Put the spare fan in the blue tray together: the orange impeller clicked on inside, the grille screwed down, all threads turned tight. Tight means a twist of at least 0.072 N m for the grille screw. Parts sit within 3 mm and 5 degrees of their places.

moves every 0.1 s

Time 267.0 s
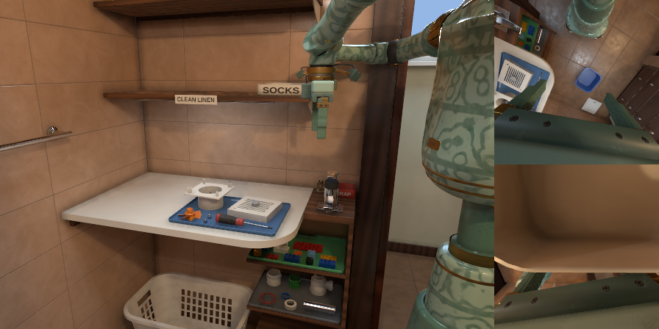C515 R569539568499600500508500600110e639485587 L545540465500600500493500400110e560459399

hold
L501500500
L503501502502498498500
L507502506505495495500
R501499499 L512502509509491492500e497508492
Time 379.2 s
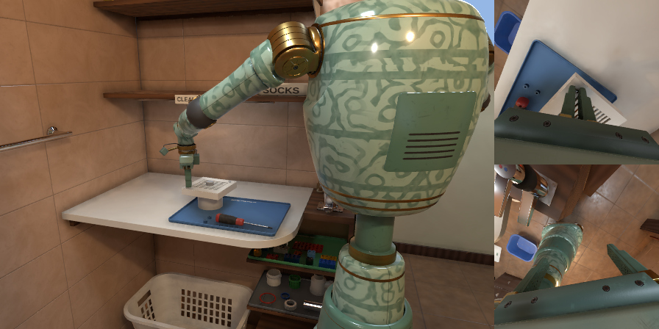C515 R617583534500600500592500539110e689525541 L444608561500600499493501600007e469530497

hold
hold
hold
hold
L500499500500500500511
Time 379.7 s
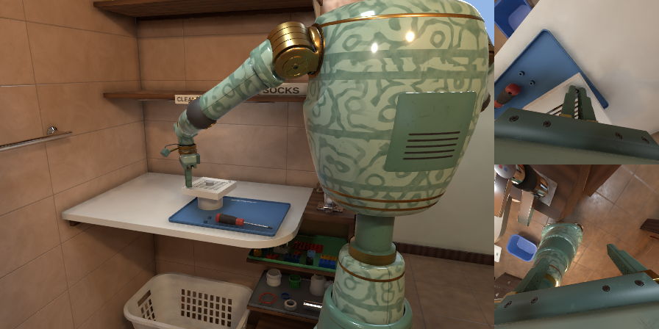C515 R617583534500600500592500539110e689525541 L444608561500600500466500594007e469530497

hold
hold
hold
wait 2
L508493490500504497528
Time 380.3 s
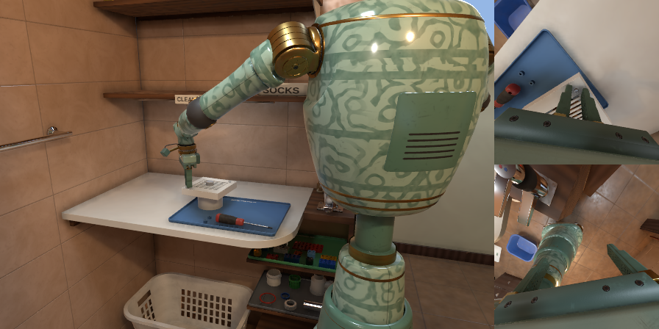C515 R617583534500600500592500539110e689525541 L445607561500600500467500594018e469530497

L518488479501509493500
L529489465502515488500
L537493456503520485500
L541496452504522483500
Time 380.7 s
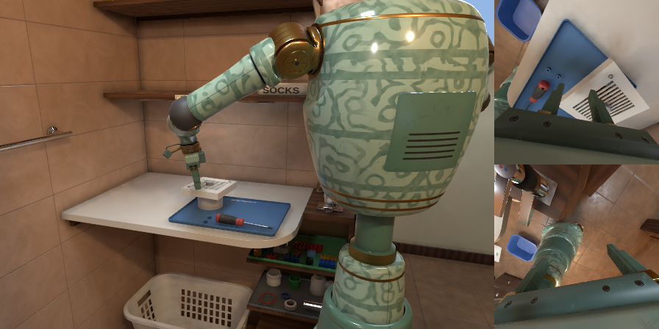C515 R617583534500600500592500539110e689525541 L457604546517598501490500599046e461529480

L541497452505522482500
L540501455507522481500
L537508459509522481500
L525520474509519483500
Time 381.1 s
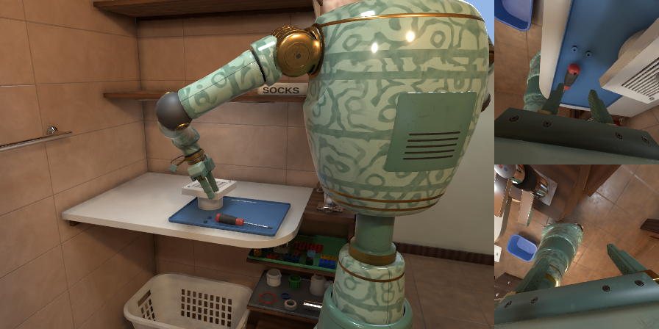C515 R617583534500600500592500539110e689525541 L473606528543590502520488597046e457525463

L511530489508515486500
L505529497506511490500
L503522499505508493500
L501511499
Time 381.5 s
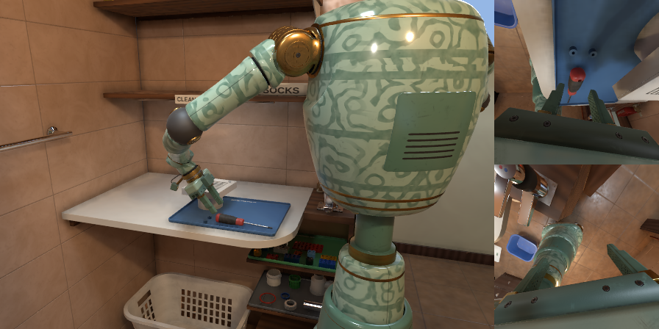C515 R617583534500600500592500539110e689525541 L475617527555583502531476592046e462535465

L500504499501501499500
hold
hold
L509511499
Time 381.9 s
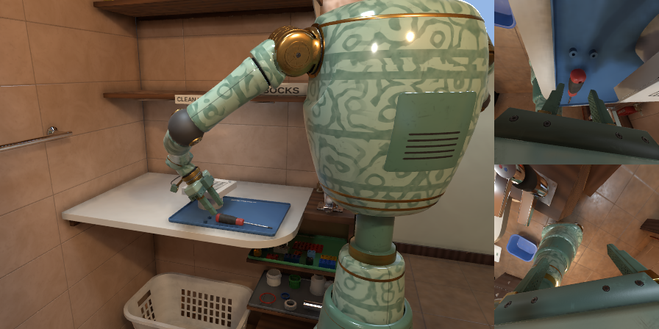C515 R617583534500600500592500539110e689525541 L475617527556583503532476592046e463535465

L517522498499501500500
L519524499
L514518501500500500500
L507510500
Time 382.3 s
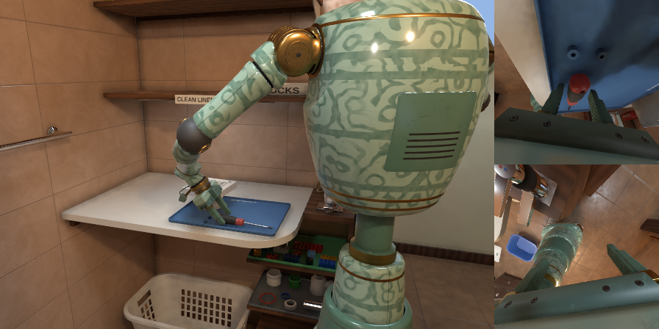C515 R617583534500600500592500539110e689525541 L482627527556583501532476592046e467541467

hold
hold
hold
L500500500500500500460
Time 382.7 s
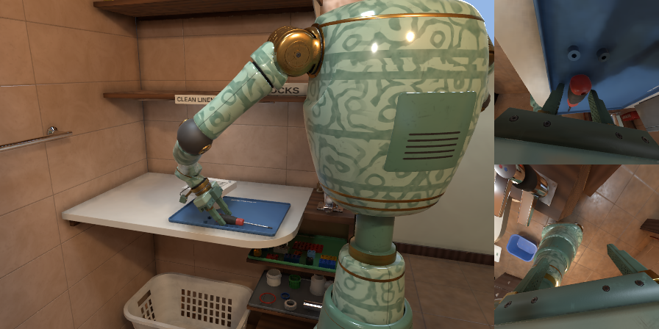C515 R617583534500600500592500539110e689525541 L482627526556583502532476592045e468542467

L500500500500500500460
L500500499500500500466
hold
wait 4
L500482500500500501500e488486494
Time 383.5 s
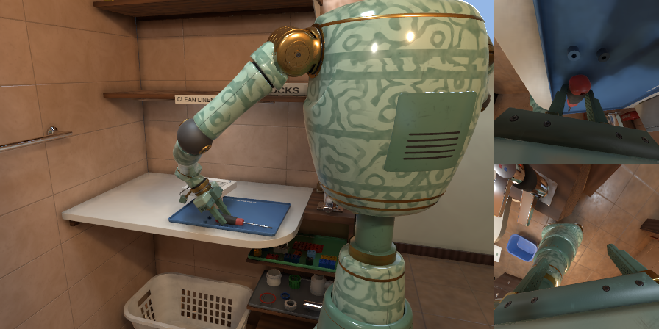C515 R617583534500600500592500539110e689525541 L482627527556583502532476592033e468542467

L499463500500500503500
L498448500502500508500
L498442500504499514500
L497439501505499520500
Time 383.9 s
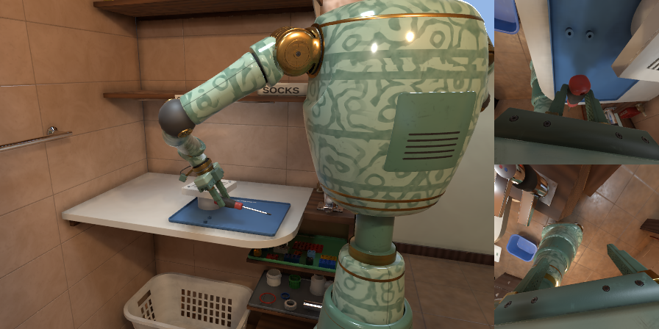C515 R617583534500600500592500539110e689525541 L481608527544590505534478591033e457526459

L496439501506499523500
L495440502506499524500
L494440502506498525500
L491442504507498526500
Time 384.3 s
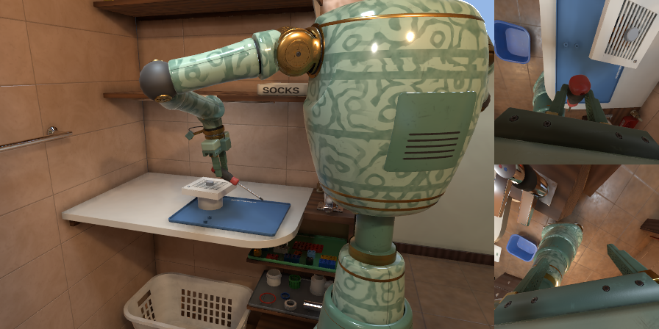C515 R617583534500600500592500539110e689525541 L478582528509599514540483590033e450505455

L488446508507498526500
L480456516507498526500
L471467525507498526500
L462479535507498527500
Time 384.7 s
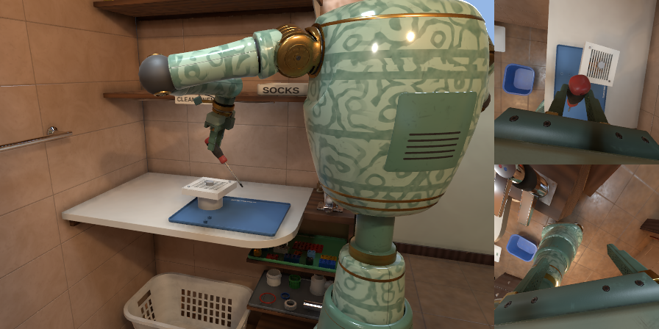C515 R617583534500600500592500539110e689525541 L470563534471592525543490590033e450505459

L456489542507498527500
L454493545507498526500
L455495544507498525500
L461499539506498523500
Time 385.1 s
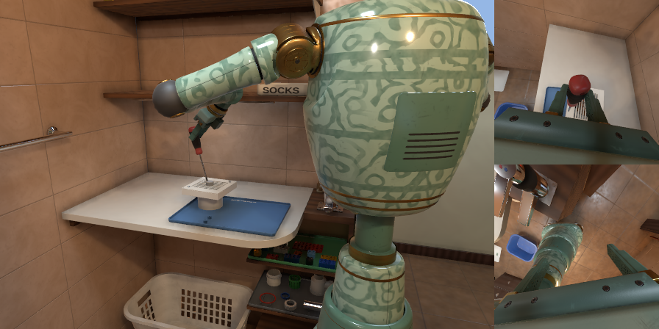C515 R617583534500600500592500539110e689525541 L451558553438572532543497590033e454520470

L469504530504499518500
L482512518503500511500
L493517508501500505500
L498513502
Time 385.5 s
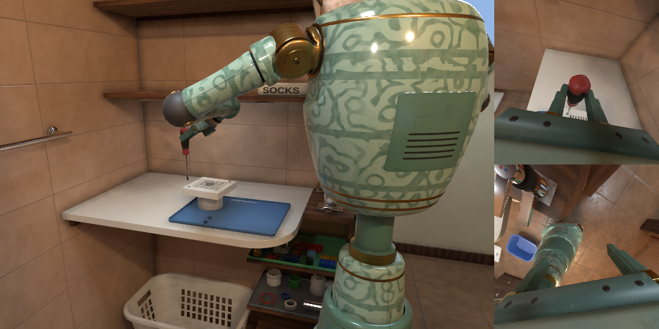C515 R617583534500600500592500539110e689525541 L442562561426557534542500591033e458526475

L500506500
hold
hold
hold
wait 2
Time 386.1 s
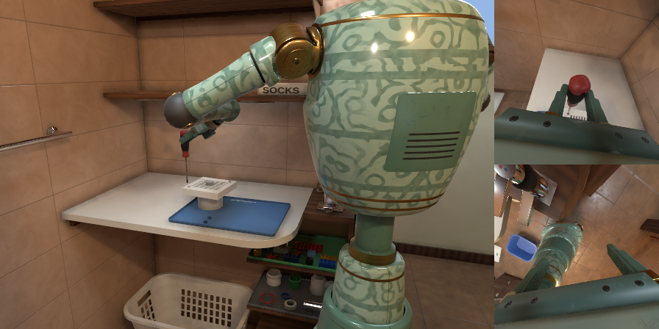C515 R617583534500600500592500539110e689525541 L442564562426558534542501591033e458526475

L500501500
hold
hold
L501499499
hold
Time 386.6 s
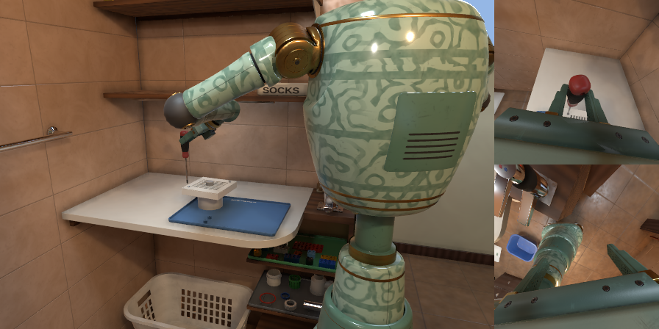C515 R617583534500600500592500539110e689525541 L442564562426558534542501591033e458526475

L501500499
L503502499
L505503499
L504503499500501501500
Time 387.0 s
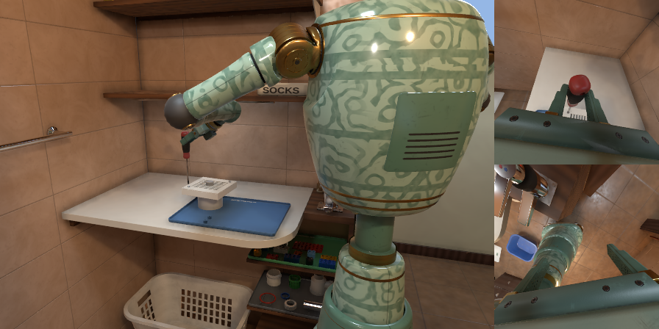C515 R617583534500600500592500539110e689525541 L443565561426558534542501591033e459527475

L502504499
L501505499
L500505500
L500505500
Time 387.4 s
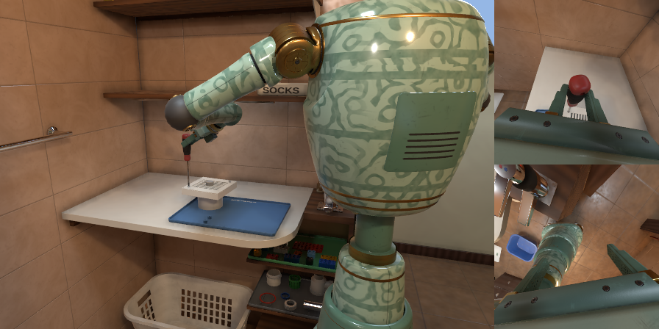C515 R617583534500600500592500539110e689525541 L444567561425557535543501590033e459528475

L500499500
hold
hold
hold
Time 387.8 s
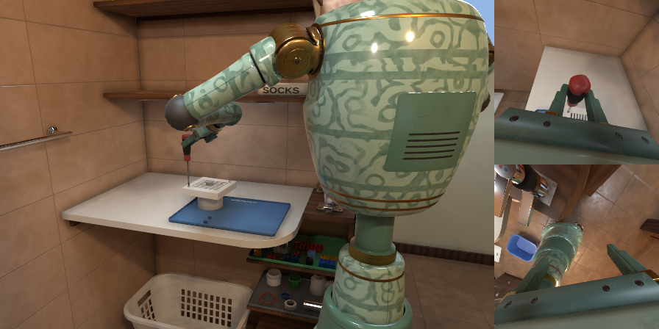C515 R617583534500600500592500539110e689525541 L444567561426557534543501590033e459528475

hold
hold
hold
L500500500
L501501499500501500500
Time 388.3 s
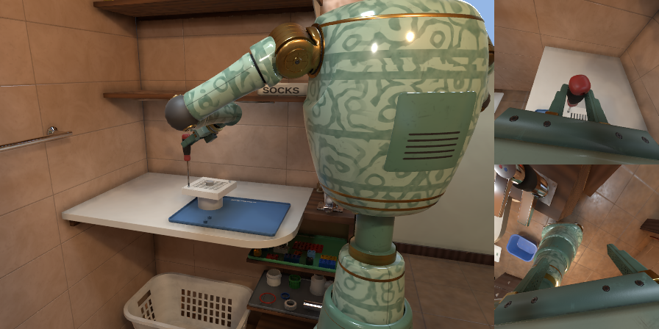C515 R617583534500600500592500539110e689525541 L444567561426557534543501590033e459528475

L501501499500506500500
L501501500500512500500
L500500500500515500500
L501500500500516500500
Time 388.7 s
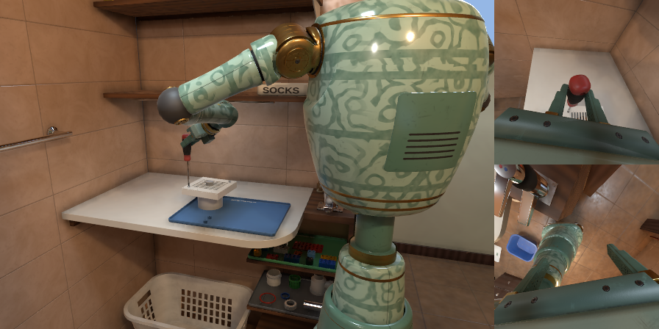C515 R617583534500600500592500539110e689525541 L444567561432557547558501581033e456523470

L501500500499516500500
L501500500499517500500
L501500500499516500500
L501500500499516500500
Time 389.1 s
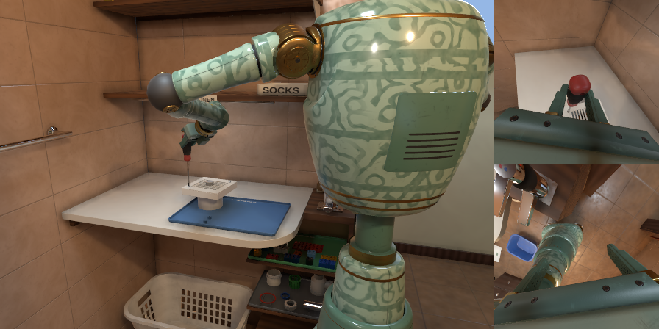C515 R617583534500600500592500539110e689525541 L444567562445556562576502565033e452514463

L501500499499516499500
L501500499499515499500
L502499499499507499500
L502497499499498500500
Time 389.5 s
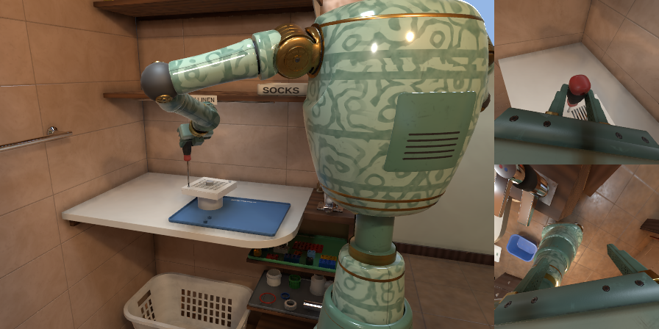C515 R617583534500600500592500539110e689525541 L444567561455556569584502554033e450508459

L501492499
L500487500500499499500
L499486502
L500486504
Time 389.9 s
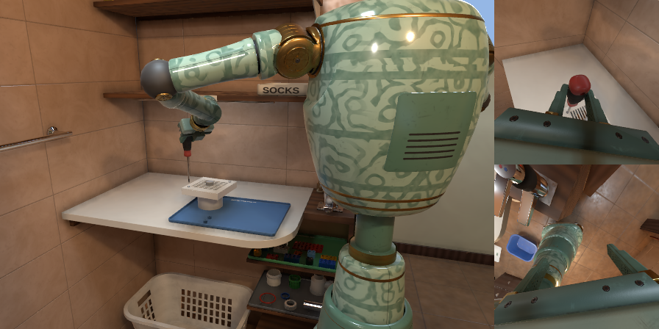C515 R617583534500600500592500539110e689525541 L444562562454557568583501555033e450506459

L500491503
hold
L500499500
hold
L503499501
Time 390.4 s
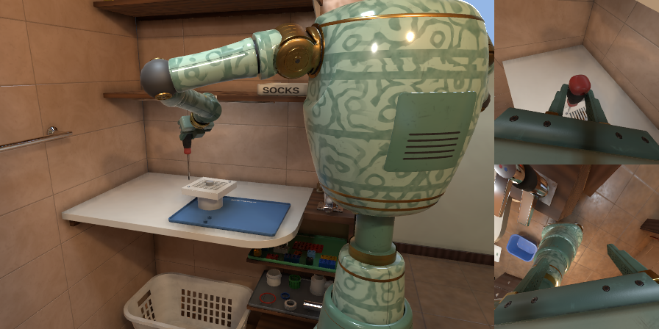C515 R617583534500600500592500539110e689525541 L444561563454557568583501555033e450506460

L514498506500501500500
L527497511500502500500
L539497516500503500500
L547498519500505500500
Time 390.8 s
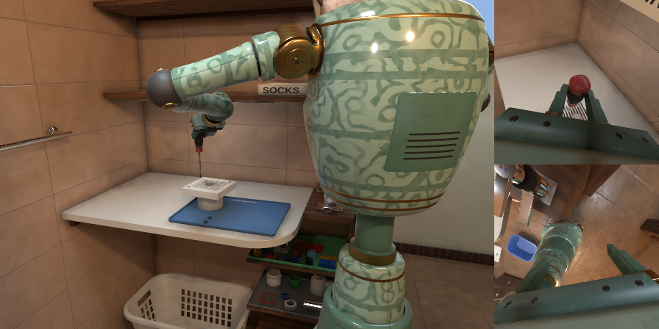C515 R617583534500600500592500539110e689525541 L457560568456557570585502552033e451512464

L549498520500505499500
L547499519500504499500
L541500516500504500500
L533502513500504500500
